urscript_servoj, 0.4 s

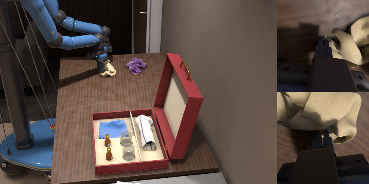R joints -28 14 68 -2 -82 -9, 464 -17 29, 2 -3 -100, 61 -79 4, 8. L joints -9 18 59 2 -78 -18, 519 139 13, -1 -4 -100, -45 -89 4, 1. Torso joints 813. Base. Camera 250 -2125 1172, 19 83 -53, 98 -21 1
servoj([-0.4966, 0.2417, 1.1871, -0.0380, -1.4243, -0.1551]) # right
rq_move(235) # right
servoj([-0.1526, 0.3107, 1.0360, 0.0395, -1.3558, -0.3200]) # left
rq_move(251) # left
set_torso([0.813])
set_base([0.000, 0.000, 0.0000])

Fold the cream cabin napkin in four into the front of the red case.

servoj([-0.4964, 0.2402, 1.1985, -0.0380, -1.4345, -0.1556]) # right
rq_move(140) # right
servoj([-0.1539, 0.3145, 1.0198, 0.0386, -1.3481, -0.3189]) # left
rq_move(255) # left
set_base([0.000, 0.000, 0.0001])
